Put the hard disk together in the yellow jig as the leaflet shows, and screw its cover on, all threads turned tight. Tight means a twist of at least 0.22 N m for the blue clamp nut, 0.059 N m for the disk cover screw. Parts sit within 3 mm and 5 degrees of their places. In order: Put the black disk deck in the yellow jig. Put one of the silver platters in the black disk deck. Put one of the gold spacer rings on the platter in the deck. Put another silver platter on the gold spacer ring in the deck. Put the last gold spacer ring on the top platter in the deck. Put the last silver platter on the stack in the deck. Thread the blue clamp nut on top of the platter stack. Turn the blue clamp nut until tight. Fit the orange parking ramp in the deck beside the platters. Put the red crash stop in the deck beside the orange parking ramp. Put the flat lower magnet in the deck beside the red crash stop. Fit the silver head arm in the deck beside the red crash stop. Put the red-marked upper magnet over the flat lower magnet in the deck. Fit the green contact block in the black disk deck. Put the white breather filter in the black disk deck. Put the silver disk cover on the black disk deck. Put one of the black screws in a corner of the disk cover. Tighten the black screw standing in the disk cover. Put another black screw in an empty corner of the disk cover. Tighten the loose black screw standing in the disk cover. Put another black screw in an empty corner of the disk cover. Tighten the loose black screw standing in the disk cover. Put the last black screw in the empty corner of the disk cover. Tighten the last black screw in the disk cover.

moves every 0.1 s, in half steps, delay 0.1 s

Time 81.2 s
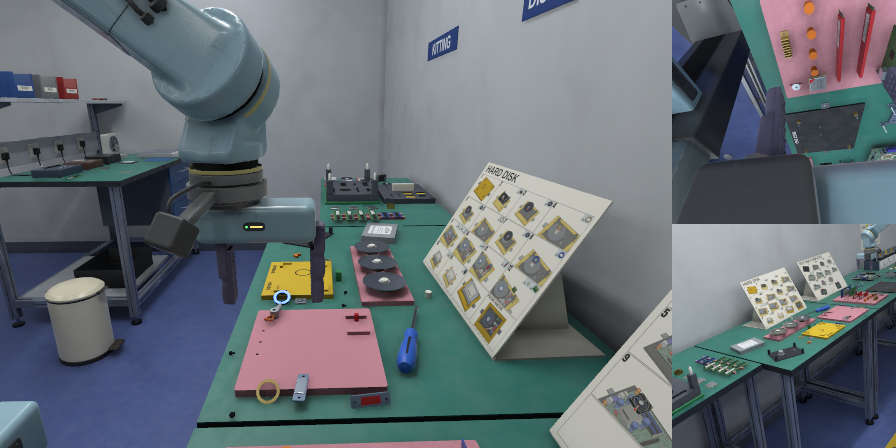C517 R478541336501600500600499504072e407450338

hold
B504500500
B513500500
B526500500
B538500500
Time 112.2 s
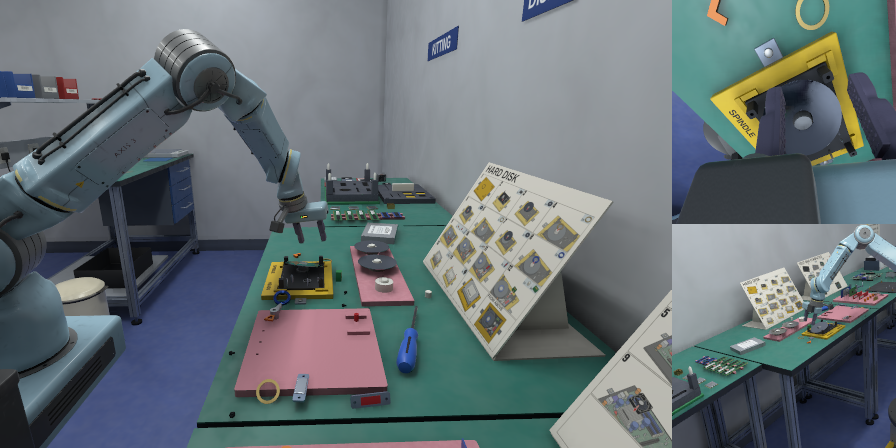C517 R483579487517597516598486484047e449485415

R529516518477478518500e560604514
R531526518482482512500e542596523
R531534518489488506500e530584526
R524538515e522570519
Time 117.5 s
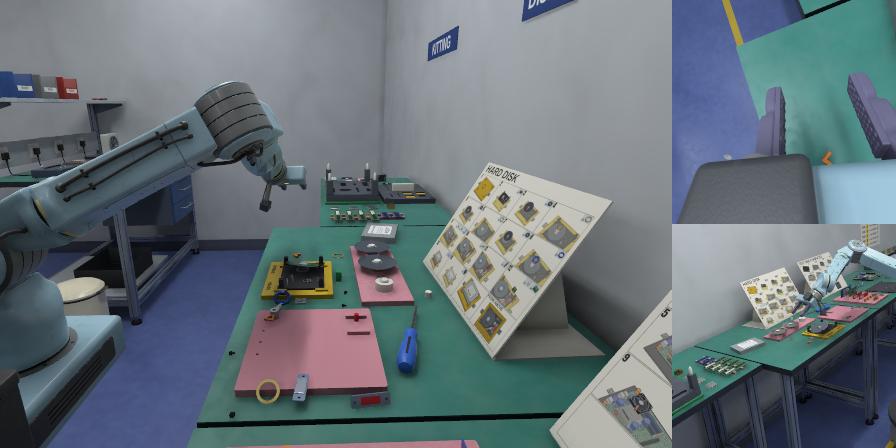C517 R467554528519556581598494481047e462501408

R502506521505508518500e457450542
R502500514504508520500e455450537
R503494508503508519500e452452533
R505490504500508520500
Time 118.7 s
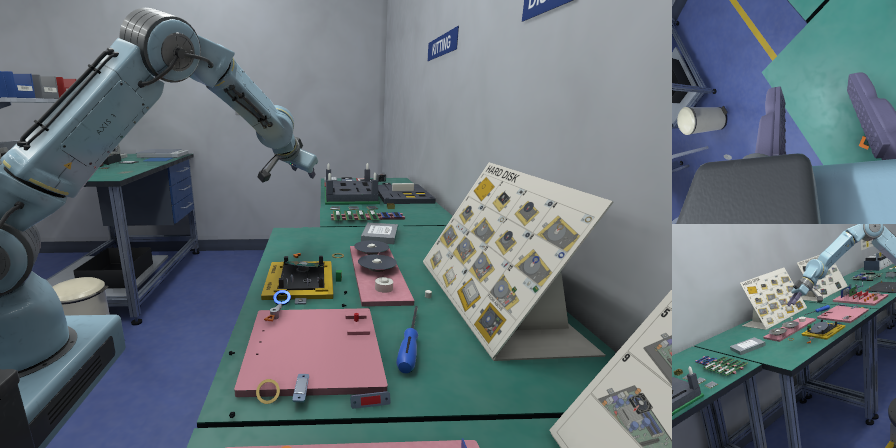C517 R476538529517562577585530457047e430472426

R509526484480494515500e502512521
R510538483478492514500e508518521
R513540475475492513500e511520520
R511538470473494512500e509518519
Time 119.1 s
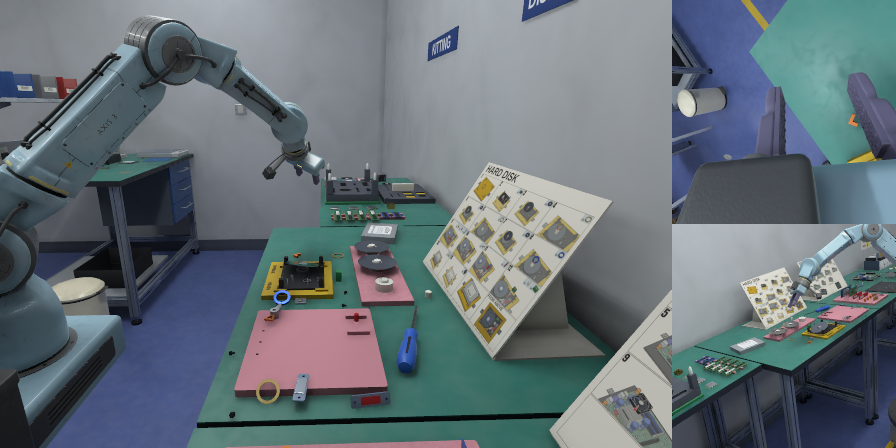C517 R479543524507574567583533456047e429473429

R513536466474498510500e507516518
R516534465472500509500e505518518
R516532465470502508500e507518518
R515528461471504507500e505516518
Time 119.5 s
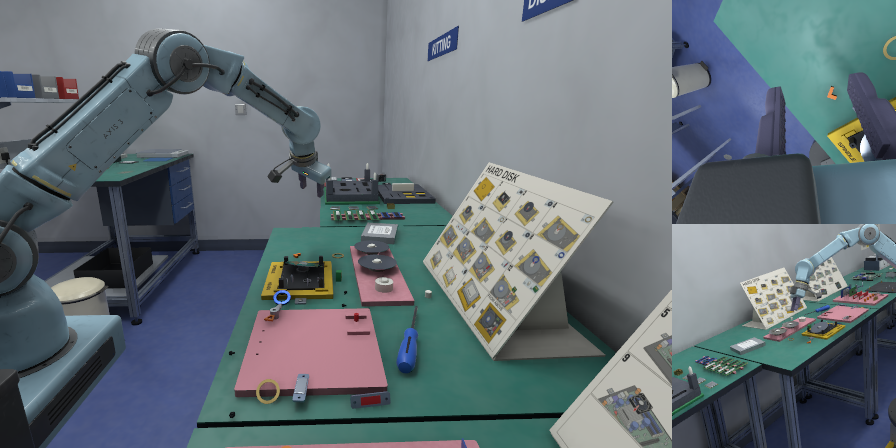C517 R482551517500587550582529450047e431477433

R515522461473506506500e503514517
R516520463473508506500e503516517
R516518463474508504500e504514515
R516514463475508502500e505514513
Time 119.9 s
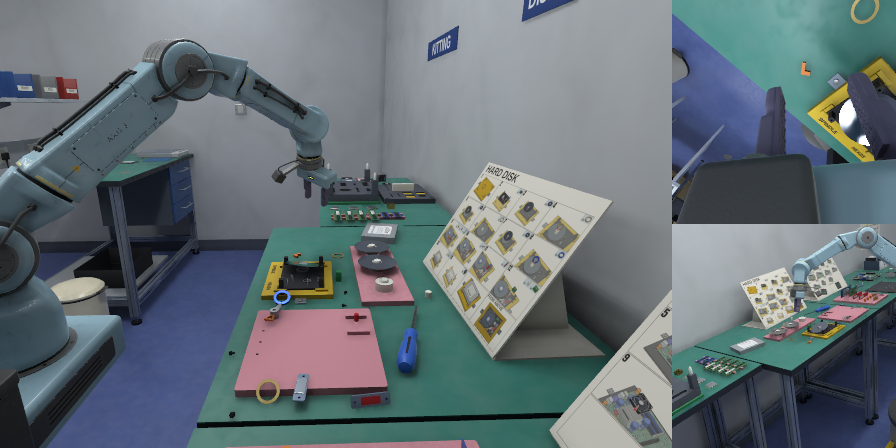C517 R485556509498595532578521441047e432480437

R515510467475508502500e503514512
R514508469478508501500
R513508471480508500500
R511506474482508501500
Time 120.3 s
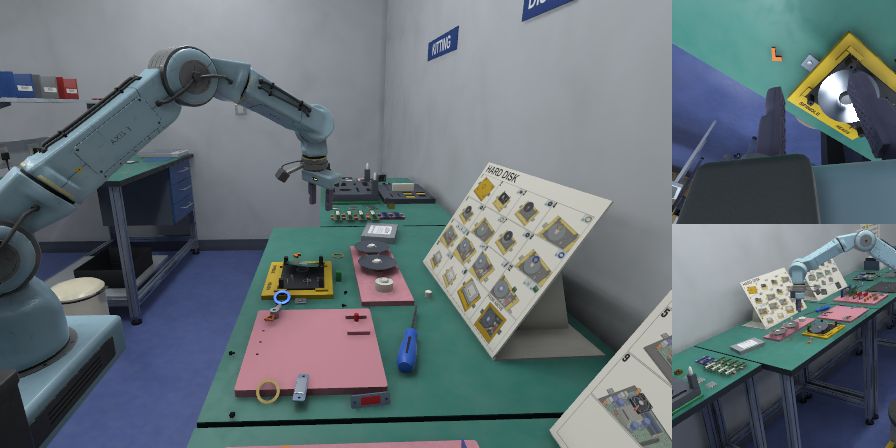C517 R489558501499599515574511433047e433483439

R510504478485508500500
R508502482487508499500
R507500484489506500500e504504502
R506500487491504500500e504504500
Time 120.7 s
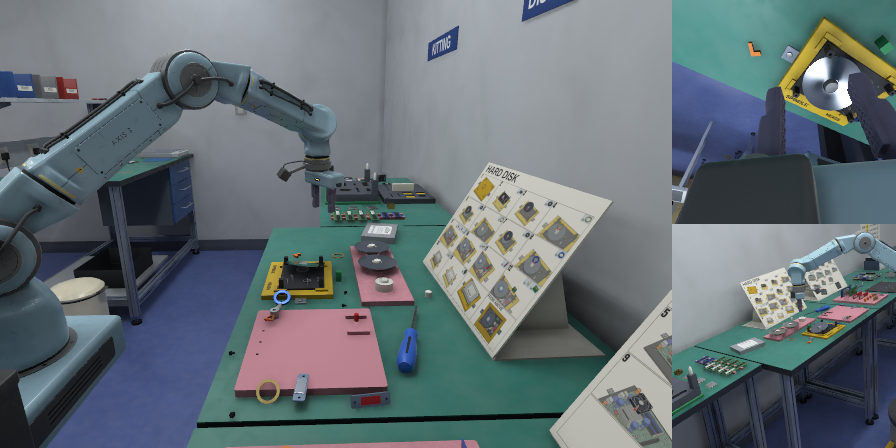C517 R490558497500600504569503428047e432485442

R504502491494504499500e502504501
R500502496
R501500498
hold
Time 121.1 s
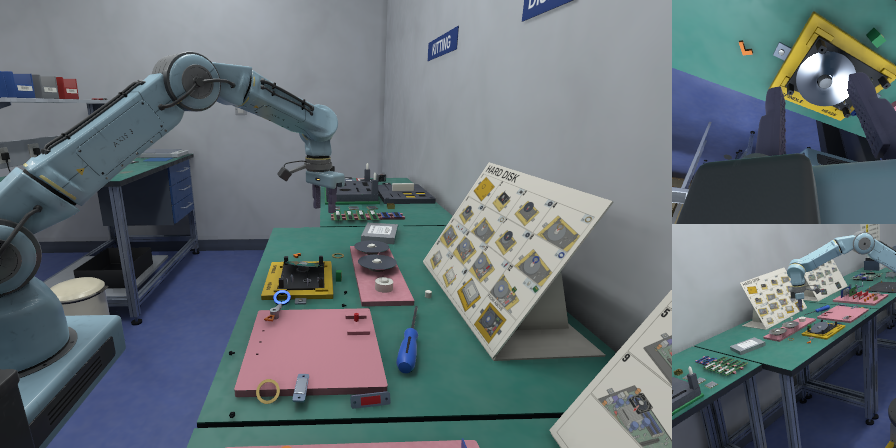C517 R491559495500600501568500426047e433485442

hold
hold
R501528503498494499500
R499558506498490499500
R500584511498486499500
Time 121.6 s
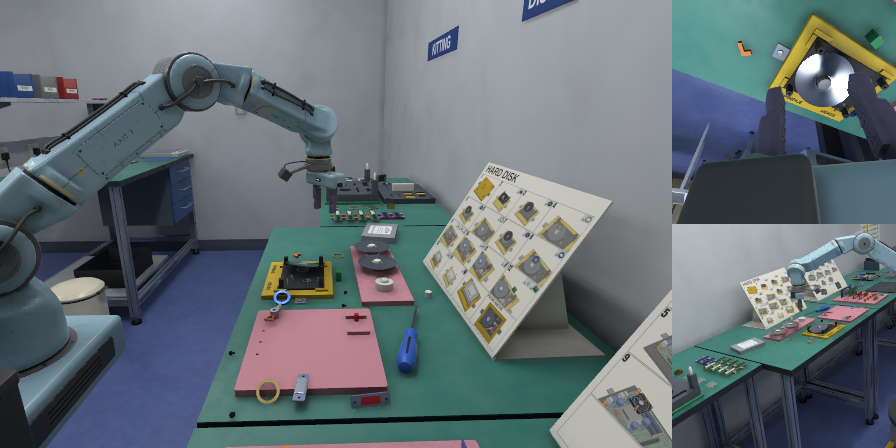C517 R491560495500600500569500428047e434486442

R502590510500484500500
R502590510500484500500
R500582509500488500500
R499562508
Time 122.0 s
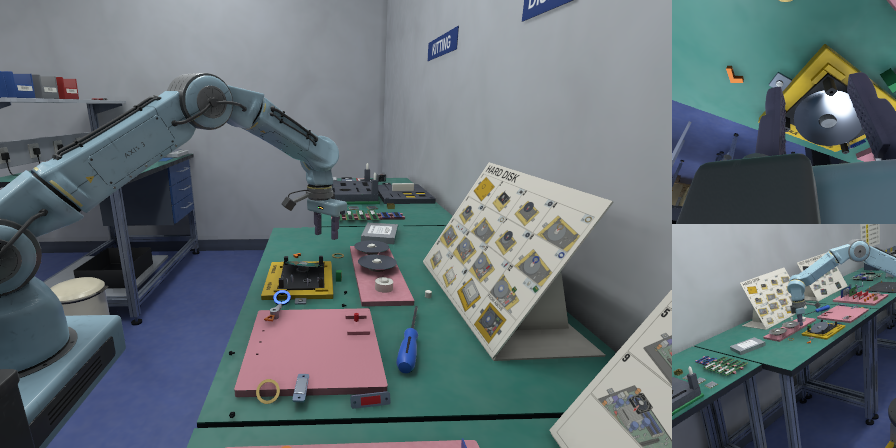C517 R492579497500600499577499436047e438495446

R499544506500498500500
R501522503
hold
hold
